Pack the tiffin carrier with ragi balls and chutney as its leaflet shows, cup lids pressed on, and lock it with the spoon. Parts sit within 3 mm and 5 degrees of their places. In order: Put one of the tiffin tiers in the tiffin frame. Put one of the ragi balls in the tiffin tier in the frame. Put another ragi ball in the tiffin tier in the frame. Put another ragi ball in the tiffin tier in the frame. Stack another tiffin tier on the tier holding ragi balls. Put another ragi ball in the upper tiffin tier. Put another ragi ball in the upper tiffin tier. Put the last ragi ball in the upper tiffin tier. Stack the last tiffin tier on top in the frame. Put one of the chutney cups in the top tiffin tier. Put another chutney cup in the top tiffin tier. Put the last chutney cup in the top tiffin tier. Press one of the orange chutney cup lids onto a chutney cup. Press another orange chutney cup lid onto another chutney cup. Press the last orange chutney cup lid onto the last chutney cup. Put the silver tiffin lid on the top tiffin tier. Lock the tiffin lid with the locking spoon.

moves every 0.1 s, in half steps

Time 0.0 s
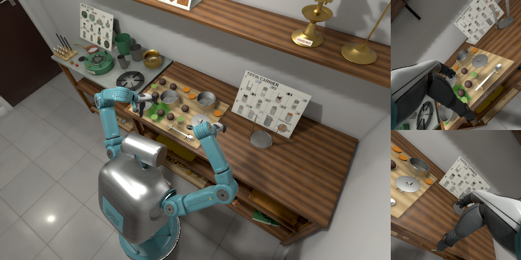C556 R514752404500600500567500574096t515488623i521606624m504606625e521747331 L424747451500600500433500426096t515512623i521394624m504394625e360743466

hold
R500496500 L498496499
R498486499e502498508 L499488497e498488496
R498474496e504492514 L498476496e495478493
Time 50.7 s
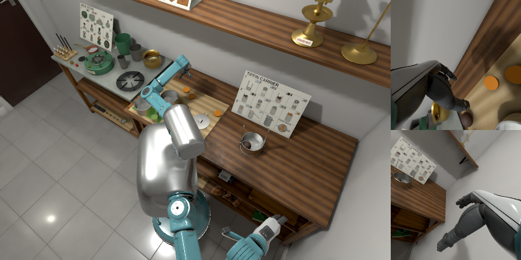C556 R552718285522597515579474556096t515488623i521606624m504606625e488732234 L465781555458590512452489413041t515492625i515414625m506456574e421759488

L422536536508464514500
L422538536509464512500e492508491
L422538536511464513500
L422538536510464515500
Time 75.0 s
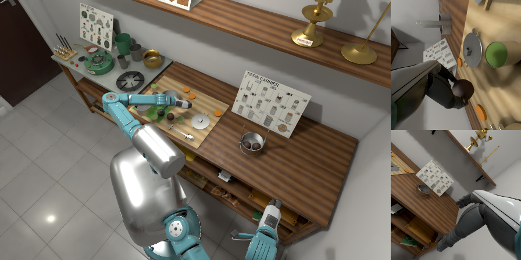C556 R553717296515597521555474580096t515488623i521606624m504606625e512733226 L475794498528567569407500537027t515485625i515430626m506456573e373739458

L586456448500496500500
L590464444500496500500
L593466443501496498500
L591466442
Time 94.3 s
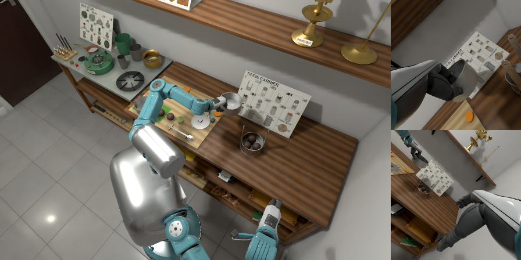C556 R553718296515597521555474580096t515488623i521606624m504606625e512733226 L530755450526594523429534438000t516459623i520448625m503447625e441731472

L567474412500494500500e613468452
L562474409500494500500e607468442
L560476408501494498500e604476431
L562476409501492498500e598476422
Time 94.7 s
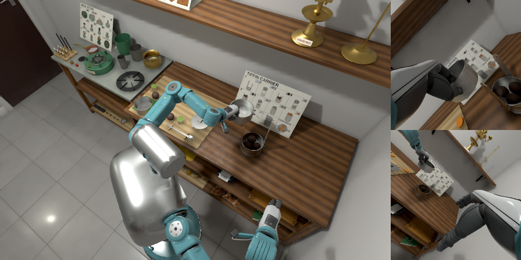C556 R553718296515597521555474580096t515488623i521606624m504606625e512733226 L543750431524594524432534435000t516459623i520448625m503447625e464725460

L562476409501492498500e587472416
L561478406501494498500e573456410
L558482407501494498500e563450402
L556500415501494498500e554466406
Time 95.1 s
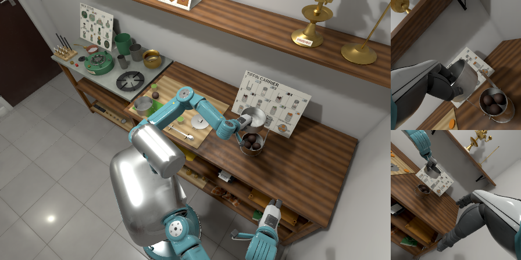C556 R553717296515597521555474580096t515488623i521606624m504606625e512732226 L556746412523594526436534431000t516459623i520448625m503447625e480717441

L549528427501494498500e547496419
L530556455e530520455
L512568484e516532488
L500548500
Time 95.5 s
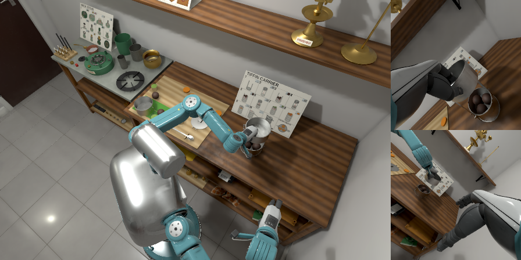C556 R553717296515597521555474580096t515488623i521606624m504606625e512732226 L561758404522594527438535430000t516459623i520448625m503447625e488719430

L497520501
hold
L500498500
hold
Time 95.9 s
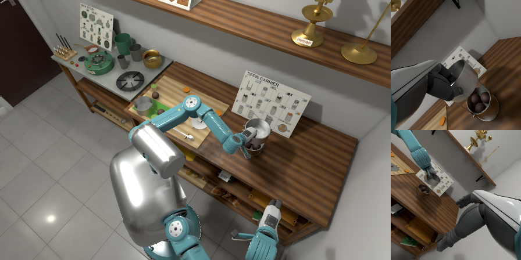C556 R553718296515597521555474580096t515488623i521606624m504606625e512732226 L561759404523594526438535430000t516459623i520448625m503447625e488721430

hold
hold
L504508516501498503500
L510516531502496504500
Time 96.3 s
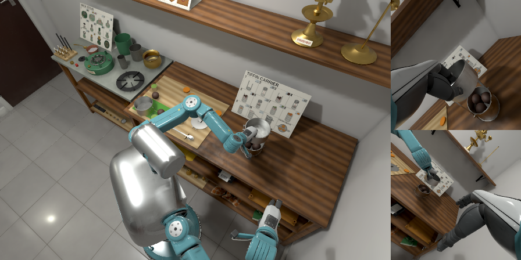C556 R553718296515597521555474579096t515488623i521606624m504606625e512732226 L562760406521594527438534429000t516459623i520448625m503447625e488721431

L510520536
L507516532
L506512529
L504508525
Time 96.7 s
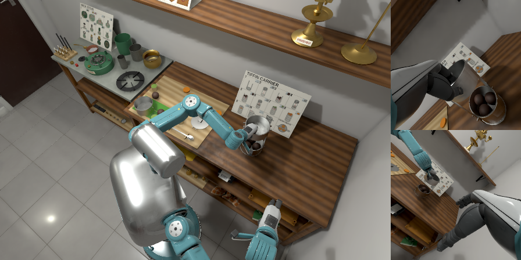C556 R553718296515597521555474579096t515488623i521606624m504606625e512732226 L563763413521594528438534429000t516459623i520448625m503447625e487724434

L502506517
hold
hold
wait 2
L501514498
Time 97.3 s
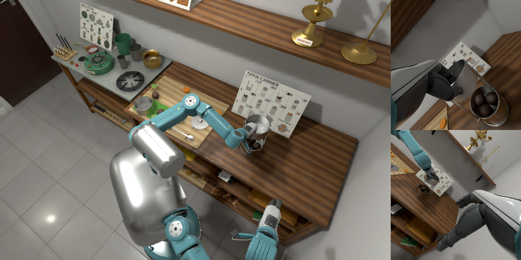C556 R553718296515597521555474579096t515488623i521606624m504606625e512732226 L563764414521594528438534429000t516459623i520448625m503447625e486724435

L501530498502498501500
L501540498
L500544500e503516499
L500558500
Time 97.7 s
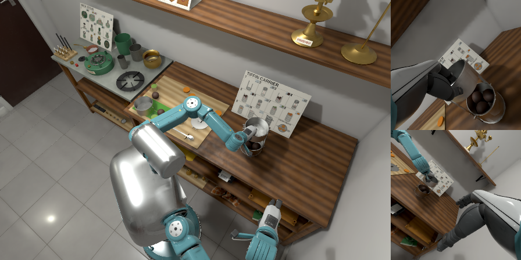C556 R553718296515597521555474579096t515488623i521606624m504606625e512732226 L564770414520594528439534429000t516459623i520448625m503447625e487728435

L498570499
L499574497
L501568498
L501554498
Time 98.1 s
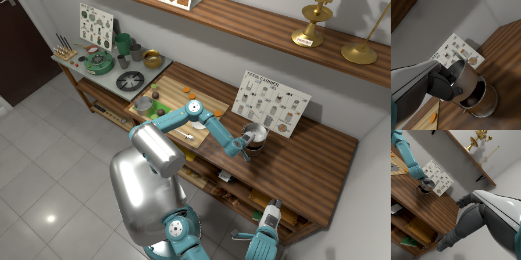C556 R553718296515597521555474580096t515488623i521606624m504606625e512732226 L564784414520594528439534429000t516459623i520448625m503447625e488736434

L501536498e500516500
L501518498e501504498
hold
hold
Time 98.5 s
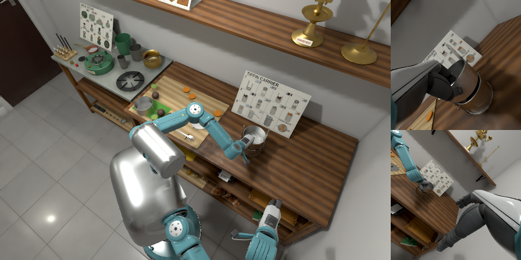C556 R553717296515597521555474580096t515488623i521606624m504606625e512733226 L564791414520594528439534429000t516459623i520448625m503447625e489738434

hold
hold
L500504500
L500512500
L500516500
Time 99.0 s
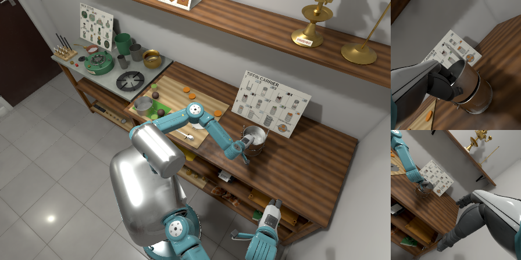C556 R553718296515597521555474580096t515488623i521606624m504606625e512732226 L564792414520594528439534429000t516459623i520448625m503447625e489739434

L498514499
L498508499
hold
L501500498
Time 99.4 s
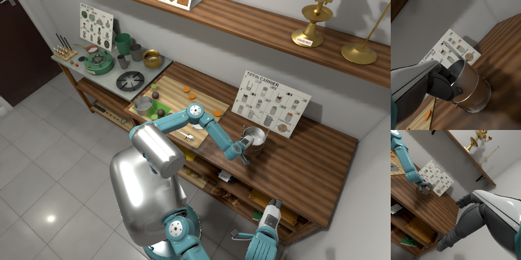C556 R553717296515597521555474580096t515488623i521606624m504606625e512732226 L564794414520594528439534429000t516459623i520448625m503447625e489740434

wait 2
Lt503484493i499511495m501506497
Lt500501500i500501500m500501500
Li500499500m500499500
Lt500501500i501499500m500498500
Lt500501499i500498499m500498499
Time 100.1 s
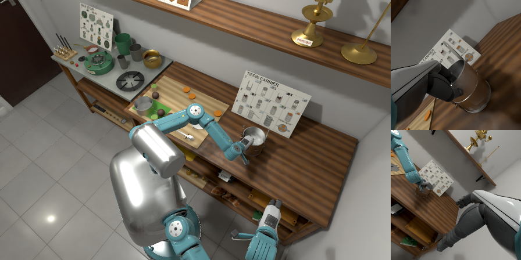C556 R553718296515597521555474580096t515488623i521606624m504606625e512733226 L564794414520594528439535429001t515462624i520445625m503445625e489740433

Lt500502500i500498500m500498500
Lt500509501i500491500m500491500
Lt500511501i500489500m500490500
Lt500509501m501491500
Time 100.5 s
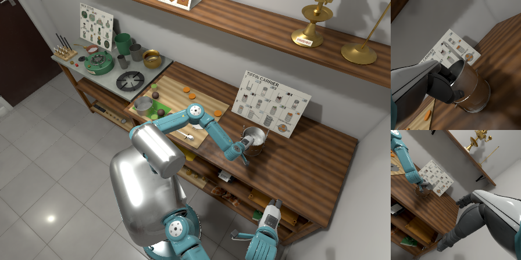C556 R553718296515597521555474579096t515488623i521606624m504606625e512733226 L564794414520594528439535429011t515466624i520440625m503440625e489740433

Li500496500
hold
Li501500500
hold
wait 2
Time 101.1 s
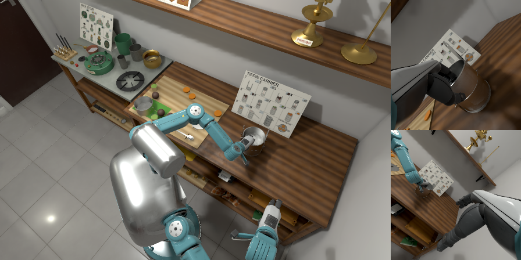C556 R553718296515597521555474580096t515488623i521606624m504606625e512732226 L564794414520594528439535429025t515473625i521434625m504433625e489740433

L500474500
L496448500
L478434499e491458516
L455436495e484456523
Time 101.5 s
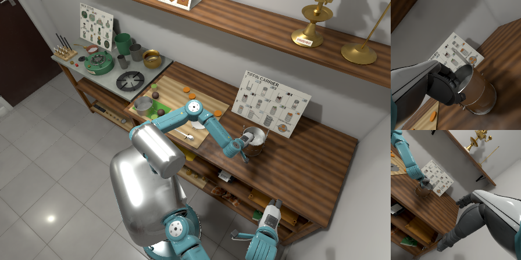C556 R553718296515597521555474580096t515488623i521606624m504606625e512733226 L561784413520594528439535429025t515473625i521434625m504433625e488735435

L431442492500498500500e477462533
L415448491e472452532
L413458491e473438523
L425464494e475438516
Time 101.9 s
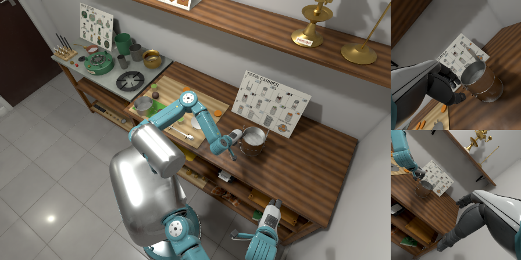C556 R553717296515596521555474580096t515488623i521606624m504606625e512732226 L546774412521594528439535429025t515473625i521434625m504433625e482725441

L455480497e486462504
L485494498e495484501
Le501498498
hold
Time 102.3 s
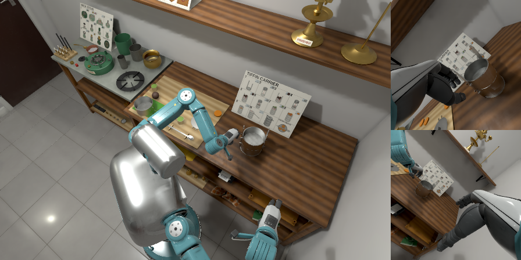C556 R553718296515597521555474580096t515488623i521606624m504606625e512733226 L540772411520594529439535428025t515473625i521434625m504433625e481720442

hold
Lt500501500i500498501m500501500
Lt500509502i499488503m500507496
Lt500523502i497475502m501519478
